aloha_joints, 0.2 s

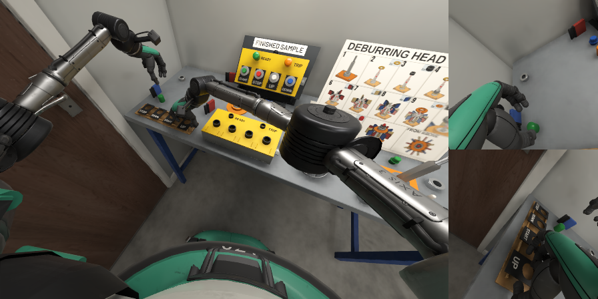R joints 79 -16 -87 38 90 -47 -25, 530 242 18, 0 2 -100, 30 96 2, 32, tips 16 14 108, 16 79 109, 6 44 74, -10 40 66, -22 39 59. L joints 73 49 -54 69 60 -66 14, 664 366 134, -1 1 -100, -100 0 1, 40, tips 15 -19 124, 24 -74 125, 6 -74 125, -10 -40 66, -21 -39 60. Torso joints 262. Base. Head 9 49. Camera 121 12 464, 56 10 -82, 15 -99 -2
[1.277, 0.861, -0.942, 1.211, 1.053, -1.146, 0.253, 0.41, 0.015, -0.019, 0.124, 0.024, -0.074, 0.125, 0.006, -0.074, 0.125, -0.010, -0.040, 0.066, -0.021, -0.039, 0.060, 1.386, -0.277, -1.516, 0.664, 1.565, -0.817, -0.440, 0.33, 0.016, 0.014, 0.108, 0.016, 0.079, 0.109, 0.006, 0.044, 0.074, -0.010, 0.040, 0.066, -0.022, 0.039, 0.059, 0.262, 0.000, 0.000, 0.000, 0.149, 0.859]

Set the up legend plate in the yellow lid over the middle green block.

[1.277, 0.861, -0.942, 1.211, 1.053, -1.145, 0.252, 0.41, 0.015, -0.019, 0.124, 0.023, -0.074, 0.125, 0.006, -0.074, 0.125, -0.010, -0.040, 0.066, -0.021, -0.039, 0.060, 1.374, -0.309, -1.510, 0.602, 1.570, -0.818, -0.478, 0.34, 0.015, 0.014, 0.108, 0.016, 0.079, 0.108, 0.006, 0.043, 0.074, -0.010, 0.041, 0.066, -0.021, 0.039, 0.060, 0.262, 0.000, 0.000, 0.000, 0.148, 0.857]
